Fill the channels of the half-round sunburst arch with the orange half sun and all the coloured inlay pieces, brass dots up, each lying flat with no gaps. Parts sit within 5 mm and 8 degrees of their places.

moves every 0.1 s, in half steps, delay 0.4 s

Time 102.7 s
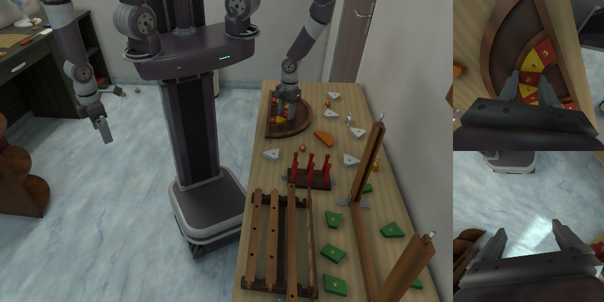C540 R392647455501600500559500419094e400521464 L558675516499600500434500575040e577552508

L498500502
hold
L498500502
L498502502
L500504502
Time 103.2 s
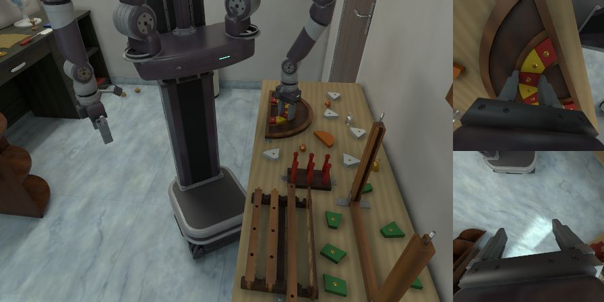C540 R392647455501600500559500419094e400521464 L558676515499600500434500575040e577553508

L500506502
L500506502
L500504500
hold
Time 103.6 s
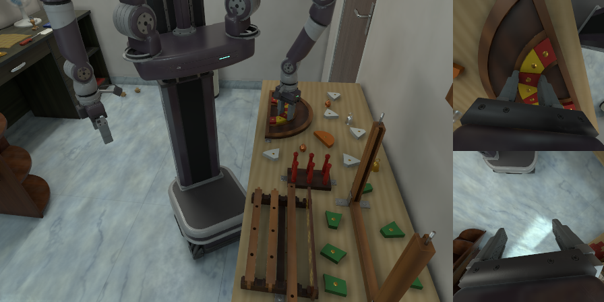C540 R392647455501600500559500419094e400521464 L558676516500600500434500575040e577554508

hold
L500502500500500500510
L500502500500500500507
hold
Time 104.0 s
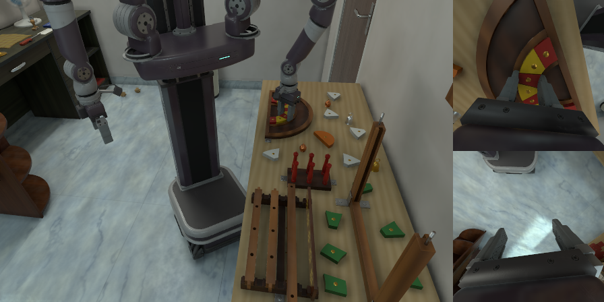C540 R392647455501600500559500419094e400521464 L558677516500600500434500575040e577555508

L500500500500500502500
R490500506500494500500 L500492500
R472500516500482500500 L500478500
R448500528500466500500 L500460504500496500500
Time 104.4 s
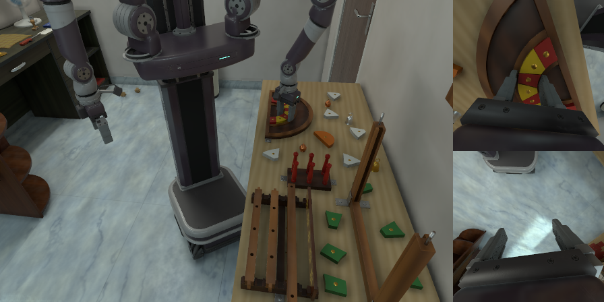C540 R392647455501600500559500419094e400521464 L558677516500600500434500575047e577555508

R424500541500448500500 L504440512500490500500
R410500551500438502500 L514426526500482500500
R406500553500438502500 L524420544500470500500
R410500551502438502500 L532424558500464500500
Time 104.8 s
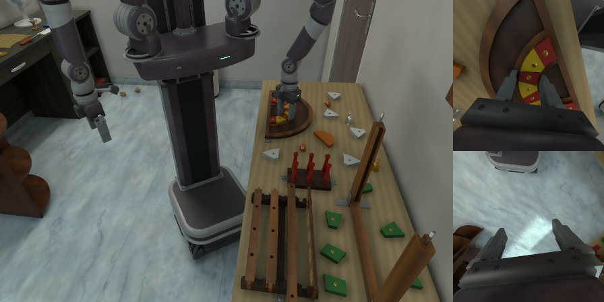C540 R388647457501600500566500425094e399521466 L558674516499600500433500575047e577552508

R414498549502440502500 L536432564502462498500
R426498541502450502500 L532446558502468500500
R446500530502462502500 L524460544502476500500
R468500518502476502500 L516476526502484500500
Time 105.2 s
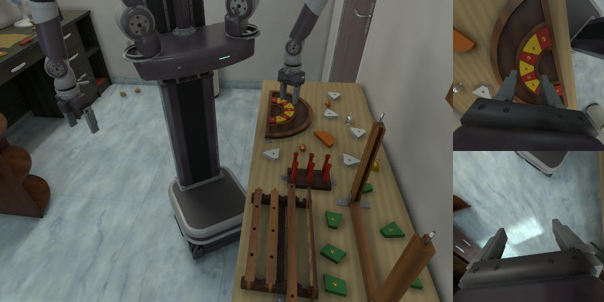C540 R369647467501600499592498461094e388523475 L562658523500600499422500562047e576536518

R486498506
R496498500 L502498500
hold
hold
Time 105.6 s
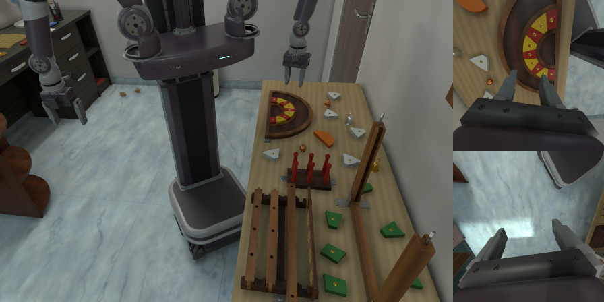C540 R356648475501600500600499495094e380525482 L567647534501600499410501544047e571522534

hold
hold
B500499503
L502500500 B500497507
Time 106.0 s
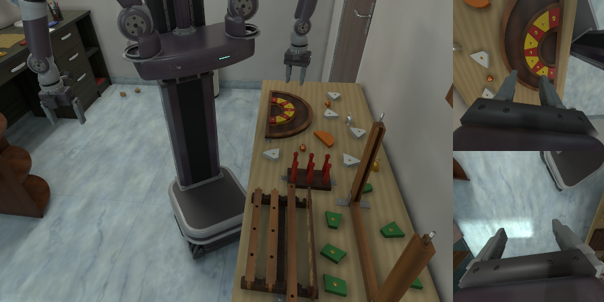C540 R355648475501600500600499497094e380526482 L568647535500600500410500543047e571521535

B500494513
B500492518
B500490524
B499488529
B499486534
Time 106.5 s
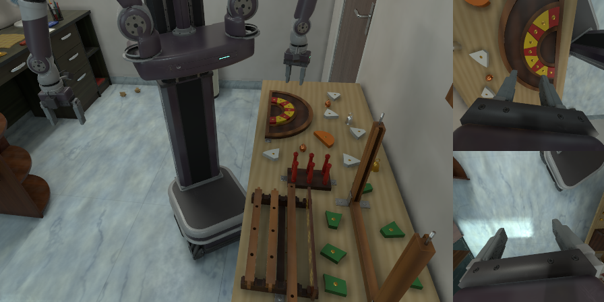C540 R355647474501600500600499498094e380526480 L567647536500600500409500542047e569521536

B500484539
B500482543
B500481548
B500479553
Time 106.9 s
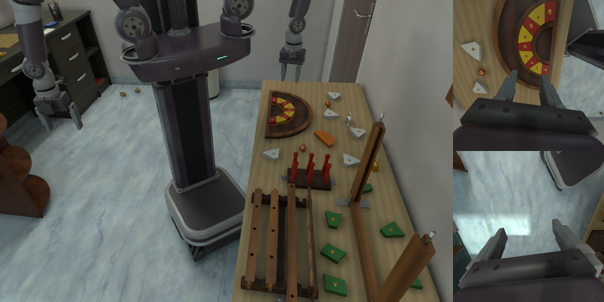C540 R355647463501600500600499506094e379526471 L562647542500600500406500534047e563521543

B500476557
B500475560
B501474564
B501472567
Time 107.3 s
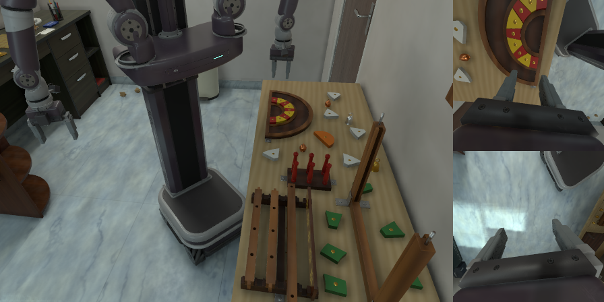C540 R357648448501600500598499518094e380526460 L553647551500600500403500523047e556521551

B500470571
B500470574
B501469576
B501468578
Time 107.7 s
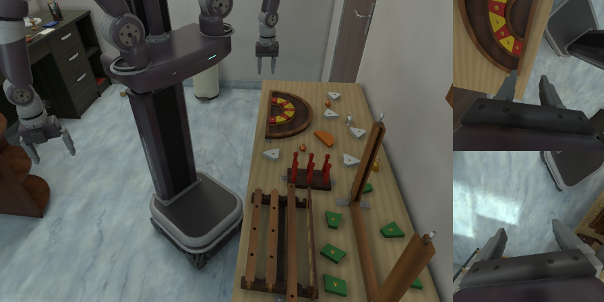C540 R364648425501600500594499535094e385526440 L538647562501600500400501505047e541521562

B501466581
B501466583
B501466583
B501465584
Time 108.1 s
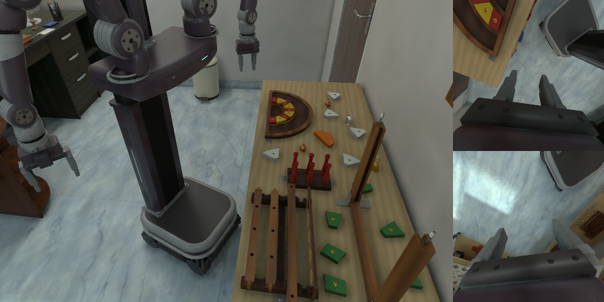C540 R378648399500600501583499555094e395526418 L517647571501600500402501482047e520521572

B501465585
B501465586
B501465585
B501465585
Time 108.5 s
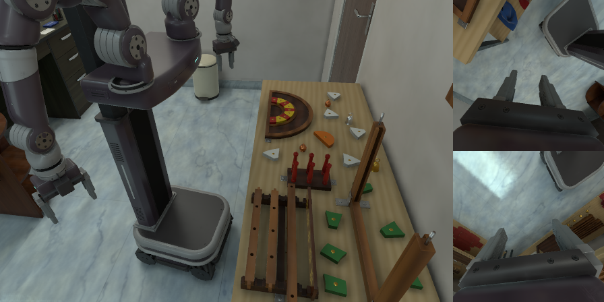C540 R404648371500600501565499576094e417526393 L489647575500600500410501456047e488521578

B501465584
B501466583
B501466582
B501467580
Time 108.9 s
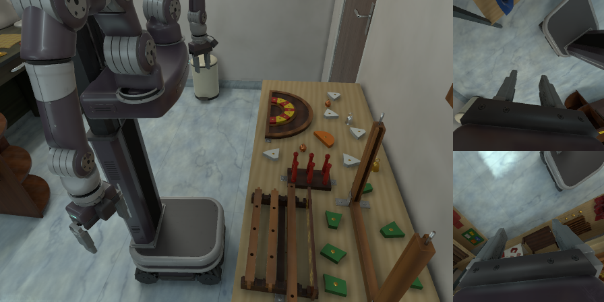C540 R430648355500600501545499589094e434526381 L466647573500600500423501436047e467521576

B501468578
B501469575
B501470572
B500471570
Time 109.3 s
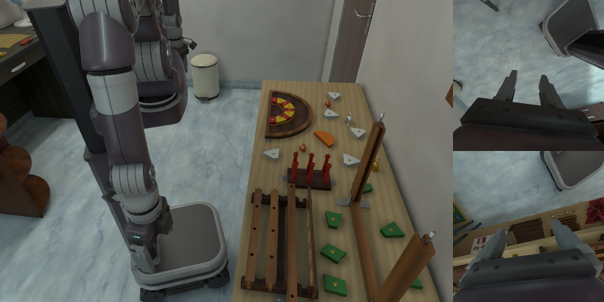C540 R462648344500600501521499598094e460526370 L441647565500600500442501419047e442521567

B500473567
B500474563
B501476558
B500477555
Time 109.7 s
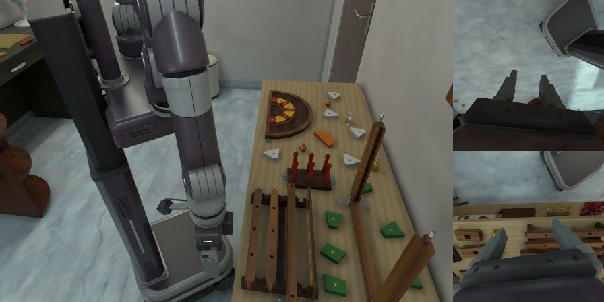C540 R496648342500600501496499600094e490526367 L420647550500600501464501407047e418521551

B500479551
B500481546
B500483541
B500485537
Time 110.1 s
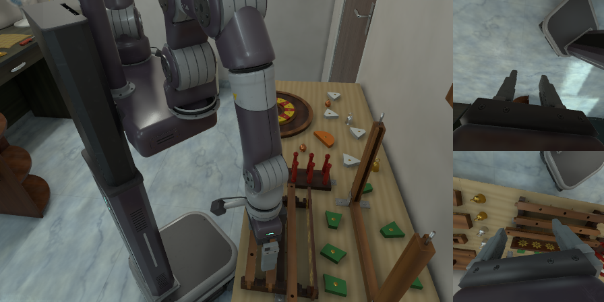C540 R518648345500600501479499598094e505526368 L408647538500600501480501402047e408521541

B500487532
B500489527
B500491521
B499494516
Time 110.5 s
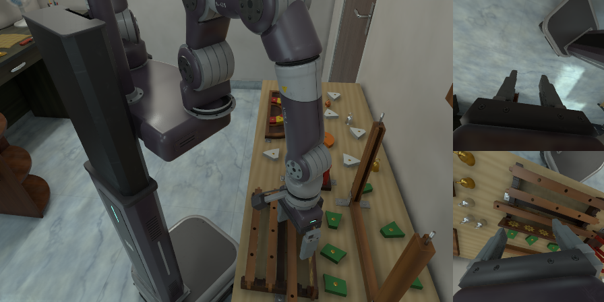C540 R536648351499600501465499594094e520526372 L400647526500600501495501400047e399521528

B499496511
hold
hold
hold
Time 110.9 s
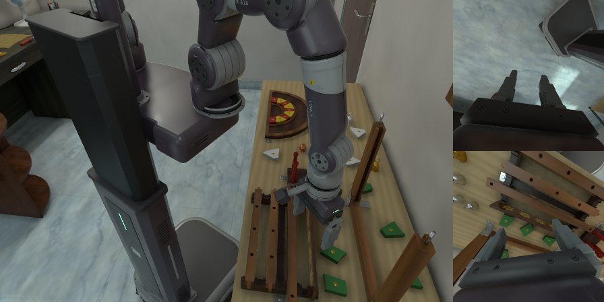C540 R547648356499600501457499590094e529526376 L396647518500600501503501400047e395521521

hold
hold
R502500498500498500500
R512500484500484500500
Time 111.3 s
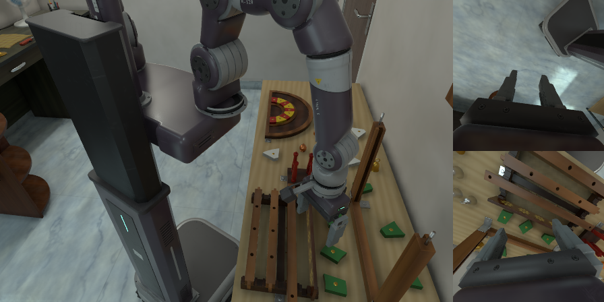C540 R549648357499600501455499590094e531526376 L395647516500600501505501400047e394521519

R526498468500468500500
R542498450500448500500
R554502434500432500500
R556514430498426500500
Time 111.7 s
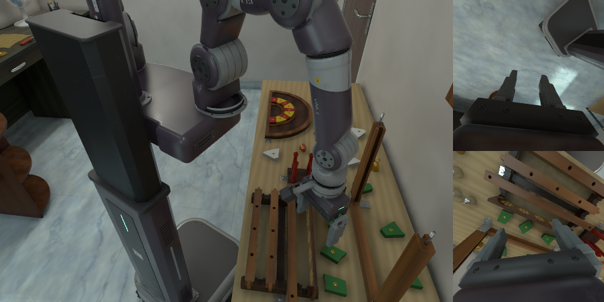C540 R549648357500600501454499589094e531526376 L395647517500600500505500400047e394521519

R552530436498426500500
R536552454498430498500
R520568474498440498500
R508560490498464498500
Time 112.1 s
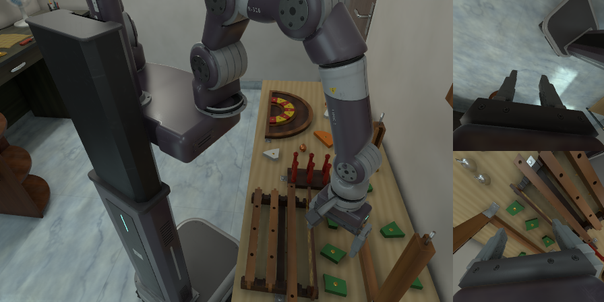C540 R559648345499600501421499561094e536532369 L395647517500600500505500400047e394521519

R502544498
R500522502
R498506502
hold
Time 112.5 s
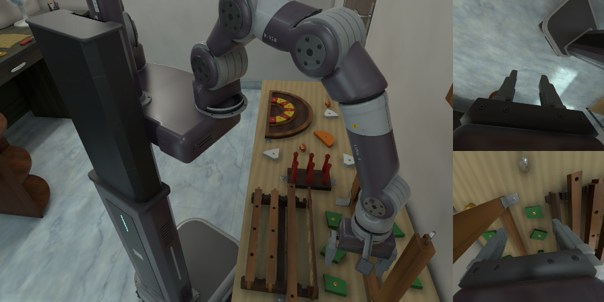C540 R566660336499600501402499518094e541546364 L395647516500600500505500400047e394521519

hold
hold
hold
R500498502
